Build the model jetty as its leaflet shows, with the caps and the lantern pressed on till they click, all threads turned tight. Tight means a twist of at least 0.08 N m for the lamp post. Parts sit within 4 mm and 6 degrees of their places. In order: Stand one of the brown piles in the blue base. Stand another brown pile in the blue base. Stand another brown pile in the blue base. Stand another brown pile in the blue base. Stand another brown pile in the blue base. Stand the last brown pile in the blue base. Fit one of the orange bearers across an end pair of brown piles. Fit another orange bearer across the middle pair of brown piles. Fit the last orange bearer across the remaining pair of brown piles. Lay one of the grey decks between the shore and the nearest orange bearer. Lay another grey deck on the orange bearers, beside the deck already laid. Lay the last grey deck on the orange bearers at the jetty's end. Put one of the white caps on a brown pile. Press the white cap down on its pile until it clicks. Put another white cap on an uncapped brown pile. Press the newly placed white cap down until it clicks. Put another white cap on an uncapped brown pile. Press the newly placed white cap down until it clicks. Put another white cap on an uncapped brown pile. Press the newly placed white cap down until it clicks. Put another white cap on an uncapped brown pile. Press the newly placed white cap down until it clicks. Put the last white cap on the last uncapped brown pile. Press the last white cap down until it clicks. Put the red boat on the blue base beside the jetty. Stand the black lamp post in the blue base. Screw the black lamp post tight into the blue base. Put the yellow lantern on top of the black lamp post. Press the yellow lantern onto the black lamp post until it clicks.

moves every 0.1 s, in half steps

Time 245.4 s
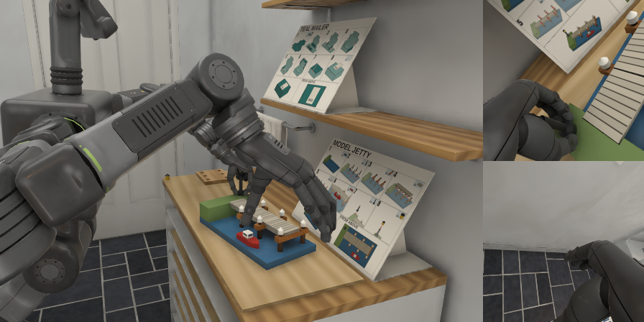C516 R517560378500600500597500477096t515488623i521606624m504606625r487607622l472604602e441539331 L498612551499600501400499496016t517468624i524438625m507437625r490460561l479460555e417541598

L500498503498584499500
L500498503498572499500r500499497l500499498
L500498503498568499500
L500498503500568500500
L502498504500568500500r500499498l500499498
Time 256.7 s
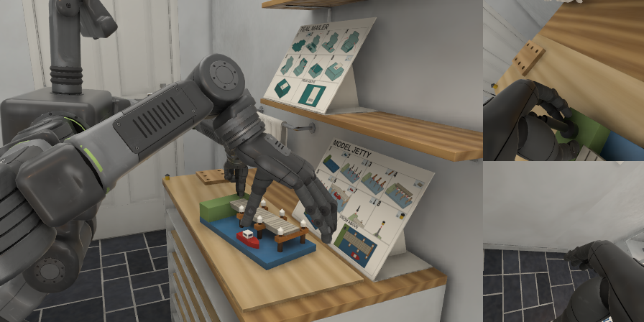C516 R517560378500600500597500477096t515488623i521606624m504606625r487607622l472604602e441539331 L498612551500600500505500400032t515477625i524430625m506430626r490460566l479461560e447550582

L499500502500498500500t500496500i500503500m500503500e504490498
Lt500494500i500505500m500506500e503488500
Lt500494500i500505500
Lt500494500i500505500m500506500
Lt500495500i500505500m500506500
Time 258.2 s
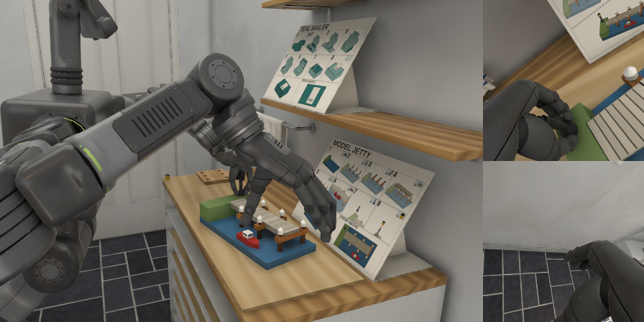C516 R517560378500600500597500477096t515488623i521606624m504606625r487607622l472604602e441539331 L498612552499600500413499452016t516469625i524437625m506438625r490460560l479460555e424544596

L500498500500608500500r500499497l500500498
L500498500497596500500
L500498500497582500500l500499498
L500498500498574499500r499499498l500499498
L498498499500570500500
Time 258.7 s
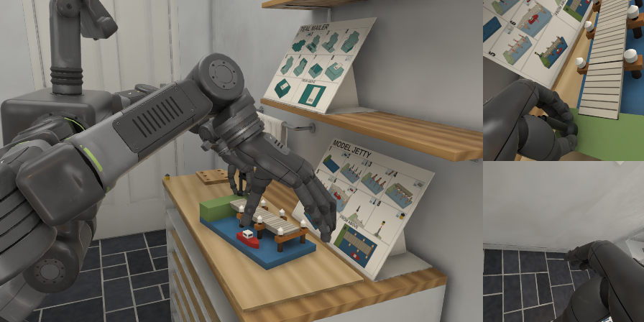C516 R517560378500600500597500477096t515488623i521606624m504606625r487607622l472604602e442539331 L498612552499600500406499533016t516469625i524437625m506438625r490459557l478459552e412541599

L500498500500568500500
L500498500500570500500r500498499l500499499
L500498500500570500500
L498498499500576500500e532524492
L498498499500590500500e543538488
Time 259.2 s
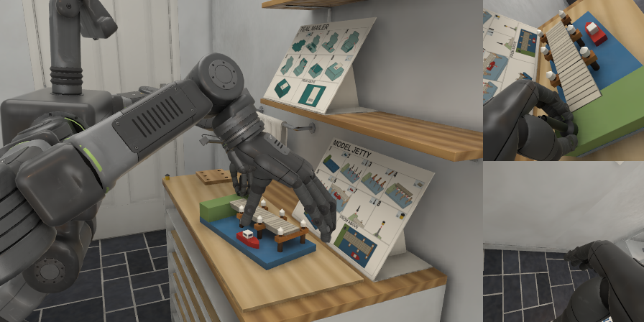C516 R517560378500600500597500477096t515488623i521606624m504606625r487607622l472604602e441539331 L498612552499600501442499581016t516469625i524437625m506438625r490457555l478458551e416543598

L498498499498602499500
L498498499498614499500
L498498499500622500500
L498498499500626500500e603508449
L498496499500618500500
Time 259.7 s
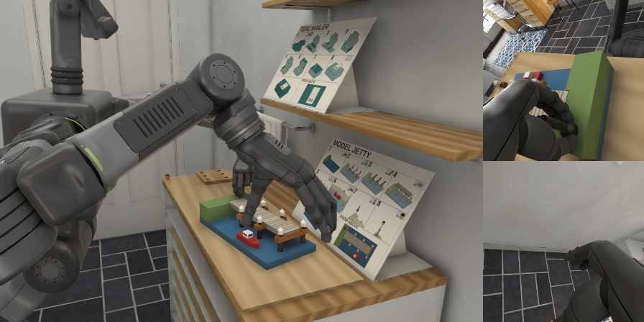C516 R517560379500600500597500477096t515488623i521606624m504606625r487607622l472604602e441539331 L499612552501600500525500597016t516469625i524437625m506438625r490457555l478458551e435550590

L498496499502580501500
hold
hold
L497496500501500498500t499479493
hold
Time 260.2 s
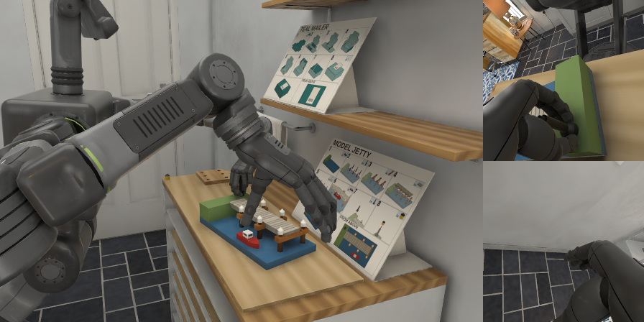C516 R517560378500600500597500477096t515488623i521606624m504606625r487607622l472604602e441539331 L499612552500600499557500582016t516469625i524437625m506439625r490457555l478458551e443550585

hold
Lt500489497i499505499m500505498
L497494500t501500500i500499500m500501500
Lt501501500m500499500
L497496500500492500500t500501500i500498500m500498500
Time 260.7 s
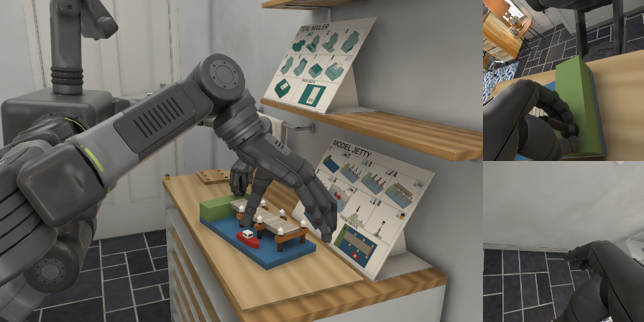C516 R517560378500600500597500477096t515488623i521606624m504606625r487607622l472604602e441539331 L499612551500600500557500582020t517471625i524436626m506438626r490457555l478458551e443550585

L497498500501454498500t500501500i500498500m500498500
L497500500501410498500t500502500i500497500m500497500e431494543
L496498502500382500500t499506499i500494500m500493500r500502504l500501503
L496498502500374500500t499506499i500496500
L499498502498382499500t499504499i500497500r500502507l501502506e406486539
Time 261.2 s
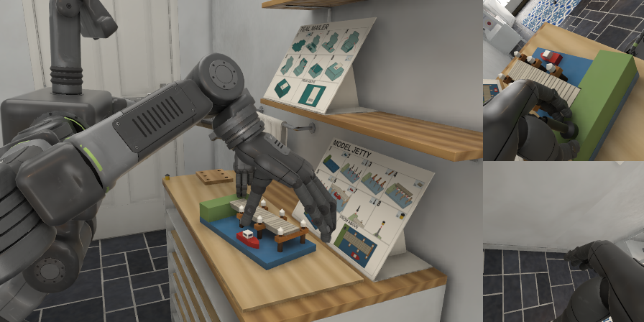C516 R517560378500600500597500477096t515488623i521606624m504606625r487607622l472604602e441539331 L498612552500600501480499598032t516477624i524430626m507430626r490459559l478459553e427549594

L500498500498390499500t499501500r500500504l500501504
L500498500498400499500t500499500r500501503l500500503
L498498499498414499500t500499500r500500502l500500502
L498498499498422499500r500500502
L498500499500426500500r500500502
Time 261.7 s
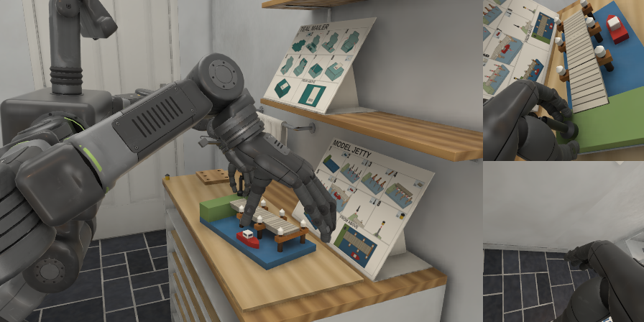C516 R517560378500600500597500477096t515488623i521606624m504606625r487607622l472604602e441539331 L498612552500600501421499561033t515477624i524430626m507430626r490459563l478460558e412545599

L498500499500426500500r500500502l501500501
L499500502500426500500
L500498503500426500500r500501501
L502498501500418500500l500501501
L503498500501408498500
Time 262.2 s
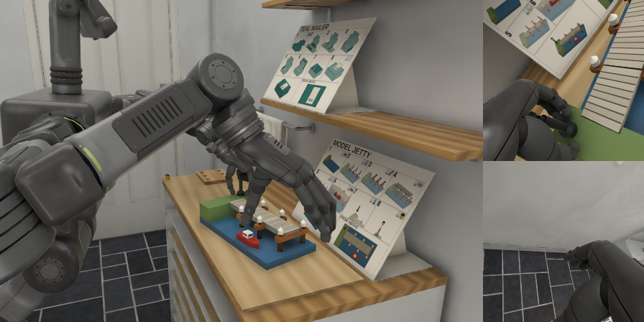C516 R517560378500600500597500477096t515488623i521606624m504606625r487607622l472604602e441539331 L498612551499600500400499495032t515477624i524430626m506430626r490460566l479461559e412546599

L503498500501398498500e564514484
L502498501500386500500
L502500501500378500500
L500500500500374500500e609524448
L500500500502374501500e606518443
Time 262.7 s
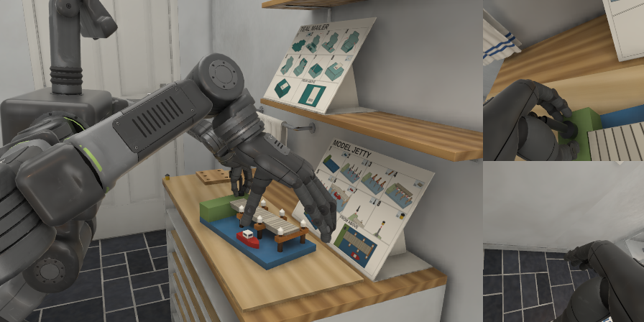C516 R517560378500600500597500477096t515488623i521606624m504606625r487607622l472604602e441539331 L498612551501600499449499414032t515477624i524430626m506430626r490460566l478461560e432551591

L498500499500374503500e601494439
L498498499500390503500e583474446
L499496502502434501500
L498496503502476501500
L496500502
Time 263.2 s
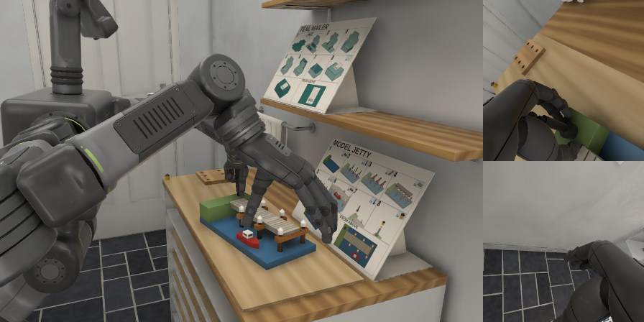C516 R517560378500600500597500477096t515488623i521606624m504606625r487607622l472604602e441539331 L499612551500600500507500400033t515477624i524430626m506430626r490460566l478461560e447549582

hold
Lt500499500i500502500m500503499
L499500502t500495500i500506500m500506499e504488498
Le504486498
L499500502i500506500m500505500
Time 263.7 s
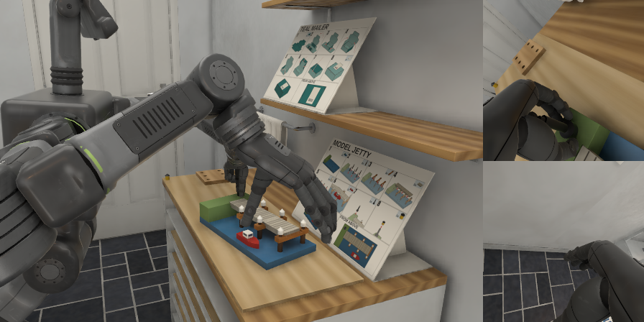C516 R517560378500600500597500477096t515488623i521606624m504606625r487607622l472604602e441539331 L498612551500600500507500400023t515473624i524435626m506435625r490460566l478461560e448547582

L497500500499500502500t500496500i500506500m500504500
Lt500496500i500506500m500499500
Li500501500m500499500
Lt500498499i499503498m500502499
L499500502500504500500t500491497i498507497m500507498r500499498l501499498
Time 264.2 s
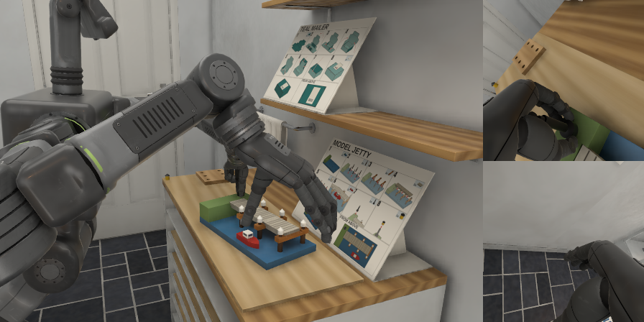C516 R517560378500600500597500477096t515488623i521606624m504606625r487607622l472604602e441539331 L498612551499600500507500400020t515471624i524437626m507435625r490460566l478461560e448547582

L499500502500538500500t501489497i498509497m499508498r500500497e483478515
L499498502500584500500t501489497l501499497
L497498500498616499500t501488497i499508498r500500497
L497498500498624499500t501487496i499508498r500500497l500500498
L497498500500624500500t501485495i499509497m500506497r500500497l500500498
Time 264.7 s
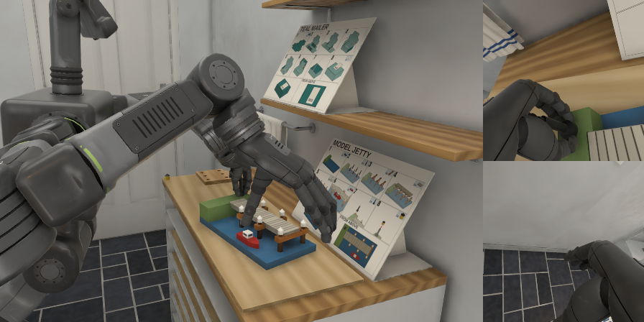C516 R517560378500600500597500477096t515488623i521606624m504606625r487607622l472604602e441539331 L498612552499600500443499418017t516470624i524439625m506438625r490460562l479460556e436543590

L497498500500624500500t501483495i498510497m500507497r500500497l500500498
L497498500500618500500t501482494m500508496l500499498e399490538
L499498502498608499500i498510497m500508497r500499497l500499498
L499498502498598499500i498511496l500499498
L499498502498584499500
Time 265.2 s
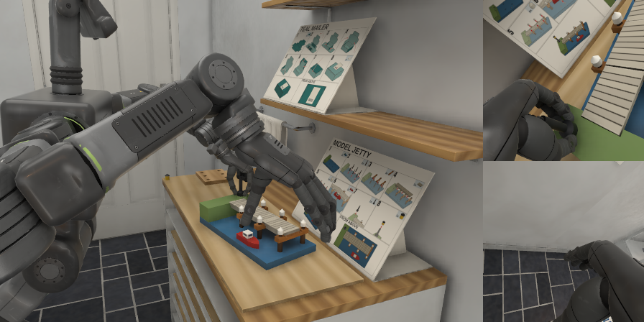C516 R517560378500600500597500477096t515488623i521606624m504606625r487607622l472604602e441539331 L498612551499600501400499507016t516469624i524439625m506438625r491459557l479459553e415541598

L499498502498574499500r499499499l500499498
L499498502497568500500e494486501
L499498502499568502500
L502498501500566500500r500499499
L502498501500568500500e518518496
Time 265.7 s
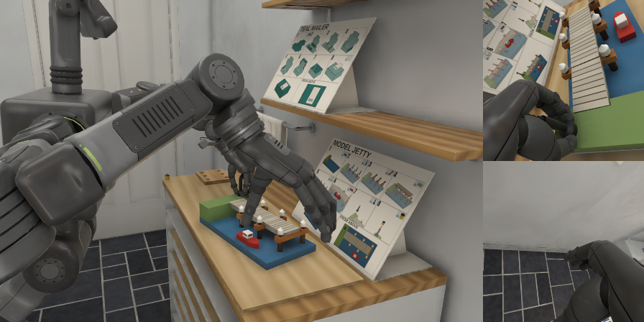C516 R517560378500600500597500477096t515488623i521606624m504606625r487607622l472604602e441539331 L498612552500600501420499560016t516469624i524439625m505438625r490458556l478458551e413539599

L500496500500570500500e518536496
L500496500500584500500e529550492
L500498500500598500500
L500498500500610500500t500489497i498507498m501505498r500499499
L500496500500618500500t500487496i498508498m501506498
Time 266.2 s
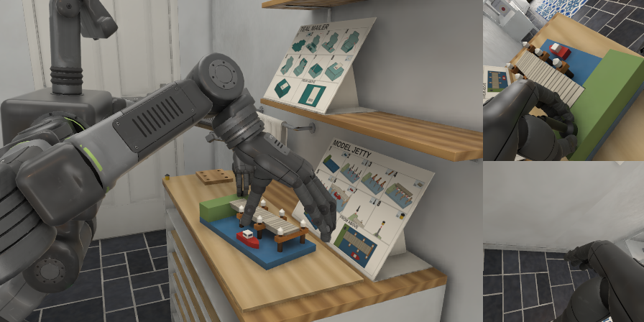C516 R517560378500600500597500477096t515488623i521606624m504606625r487607622l472604602e441539331 L498612552500600500486500599016t516469624i524439625m506438625r490457556l478458551e423548596

L500498500500624500500t500485495i498510497m500507497
L500498500500624500500t500482494e602504445
L500496500500598500500
L500496500503550500500m500508497
L498496499503516500500
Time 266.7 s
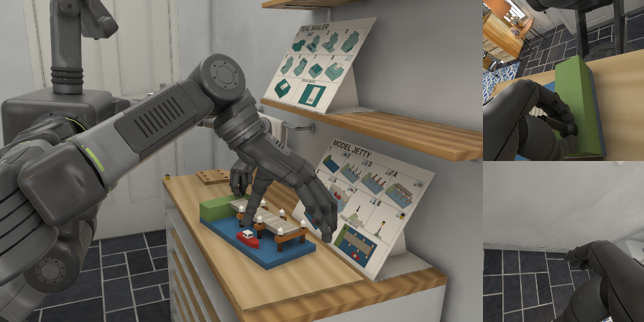C516 R517560378500600500597500477096t515488623i521606624m504606625r487607622l472604602e442539331 L498612552500600499557501582016t515469624i524439626m506438625r490457555l478458551e442550586

hold
Lt500485495i498509497m500506497
Lt500489497i499506498m500504498
Lt500497499i500502499m500501499
L499494502t500501500i500499500m500499500
Lt500501500i500499500m500499500
L499496502500488500500t500501500i499498500m500498500
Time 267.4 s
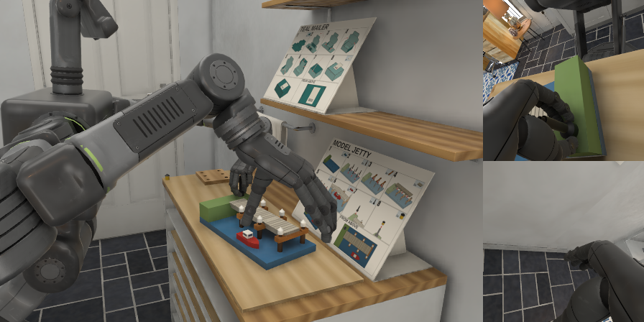C516 R517560378500600500597500477096t515488623i521606624m504606625r487607622l472604602e441539331 L498612552500600500558500582020t515472624i524438626m506436625r490457555l478458551e443550585

L500498500500448500500t500502500i500498500m500498500
L497500500500406500500t500506500i499492500m500494500r500501502l500501501e427496545
L496500502501380498500t500507500i499492499r500502504l500502504
L496500502500378500500t500504500i500494499r500502507l501503504
L497498500498384499500t499500500i500498500l501502505
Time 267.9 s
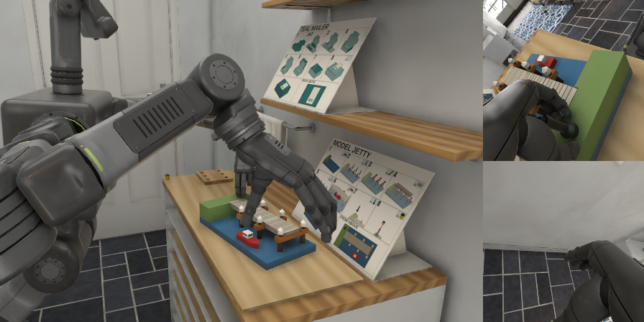C516 R517560378500600500597500477096t515488623i521606624m504606625r487607622l472604602e441539331 L498612552500600501489499599034t515478624i523429625m506430625r490459559l478460554e427549594

L499498502498390499500t500499500i500501500l500500503e417480529
L500498500500402497500t500499500r500500502l500500503
L498498499500414497500i500501500r500500502l500500503
L498498499498422499500r500500502l501500502
L498498499499426502500r500500502l501500502
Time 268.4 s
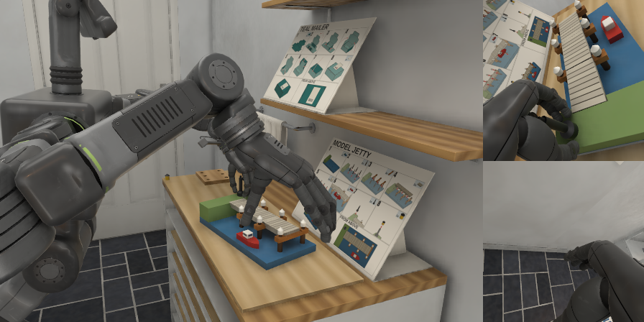C516 R517560378500600500597500477096t515488623i521606624m504606625r487607622l472604602e441539331 L498612552500600501420500560032t515477624i524430625m506430625r490459564l478461559e412545599

L500498500499428502500
L500500500500428500500
L499500502501426498500
L500498500501416498500
L502498501500406500500
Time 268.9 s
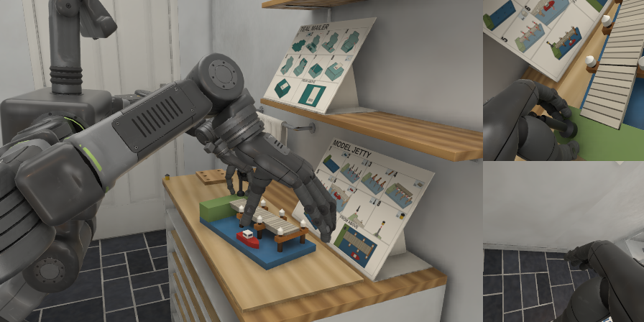C516 R517560378500600500597500477096t515488623i521606624m504606625r487607622l472604602e441539331 L498612551499600501400499502032t515477624i524430625m506430625r490459565l479461560e412547599

L503498500500396500500
L502500501500386500500e589518471
L503498500501380498500
L502500501502376501500e608522450
L500500500500374503500e604522442
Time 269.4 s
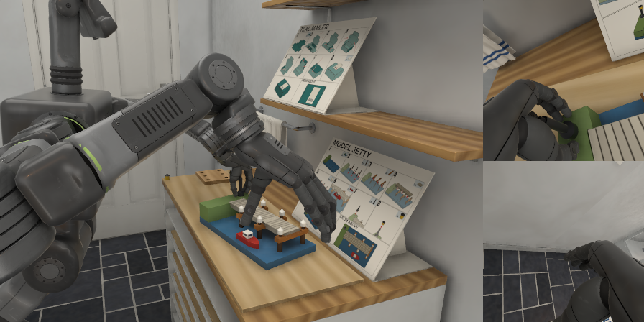C516 R517560378500600500597500477096t515488623i521606624m504606625r487607622l472604602e441539331 L498612551500600499441500419032t515477624i524430625m506430625r490459565l479461560e433552591

L500500500500374503500e597496441
L498498499502396501500e578472449
L499496502502440501500
hold
hold
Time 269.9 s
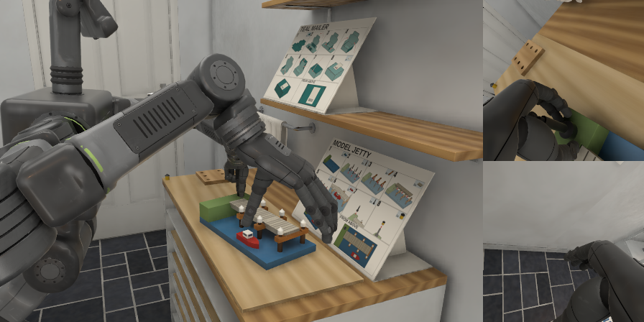C516 R517560378500600500597500477096t515488623i521606624m504606625r487607622l472604602e441539331 L499612551500600500506500400032t515477624i524430625m506430625r490459565l479461560e447549582

hold
L497500500t500498500i500502500m500502500e504492498
L497502500502500501500t500496500i500505500m500504500e503490500
Lt500496500m500504500e504490498
Lt500496500i500505500m500504500
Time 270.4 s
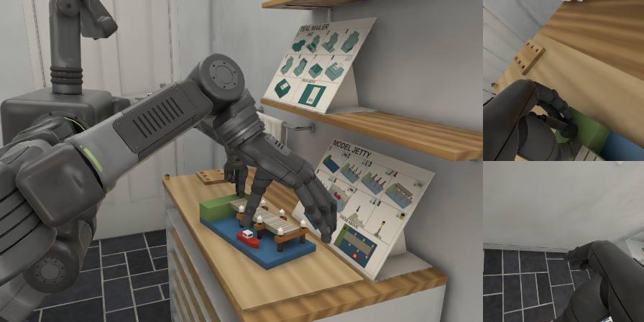C516 R517560378500600500597500477096t515488623i521606624m504606625r487607622l472604602e441539331 L498612551499600500506500400026t515474624i524434625m506433625r490459565l479461560e448548581

Lt500496500i500505500m500504500
Li500505500m500504500
Lt500496500i500505500m500504500
L499498502498508499500t500497499i500502499m500501499
L499500502498546499500t501488497i499505498m500504498r500500498l500500498e478478518
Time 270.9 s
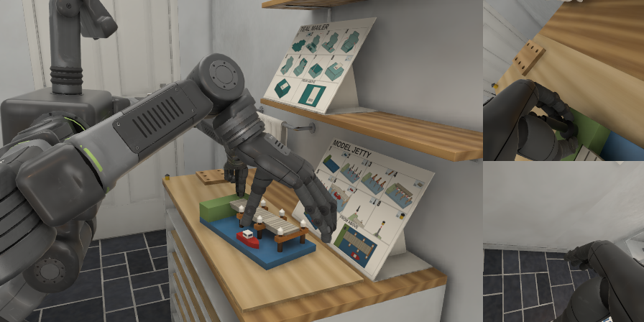C516 R517560378500600500597500477096t515488623i521606624m504606625r487607622l472604602e441539331 L498612551499600500505500400019t515471624i524438626m506437625r490459565l479461560e448548582

L499502502500590500500t502480493i498509496m500508496r500500497l500500497
L497502500500616500500t502479492i498510496m500509496l501500497
L496504502500624500500t501479493i498511497m500510496r500500497l501500497
L498504503500626500500r500500497
L498502503500624500500l500500498
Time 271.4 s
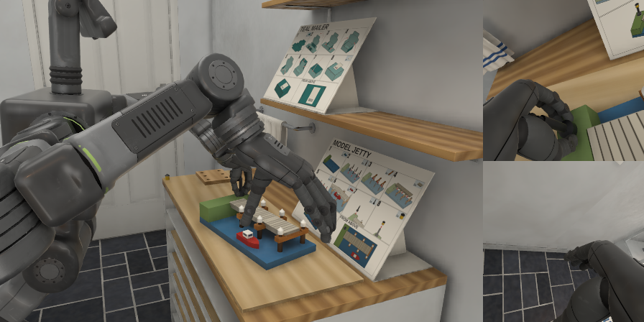C516 R517560378500600500597500477096t515488623i521606624m504606625r487607622l472604602e441539331 L498612551499600501424500435016t516469624i523439625m506438624r490459561l479461556e430543593

L496504502500614500500r500500497l500500498
L497504500498606499500e419488526
L497504500499596502500r500499497l500499498
L499504502499582502500
L499504502499572502500
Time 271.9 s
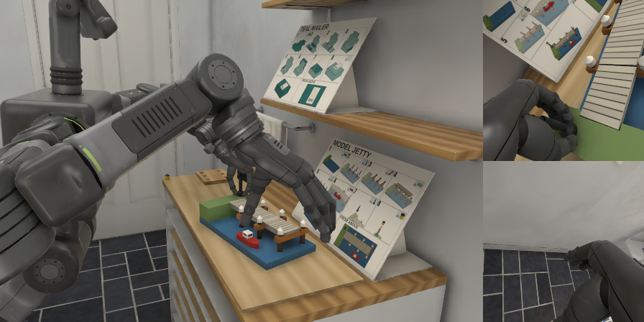C516 R517560378500600500597500477096t515488623i521606624m504606625r487607622l472604602e441539331 L498612551500600501401500516016t516469624i523439625m507438625r491459558l479460553e413541599

L499504502499568502500r499499499l500499499
L499504502499566502500
L500504503499566502500
L500504503499568502500t499479492r500499499l500499499e518518496
L500504503500572500500e525536494
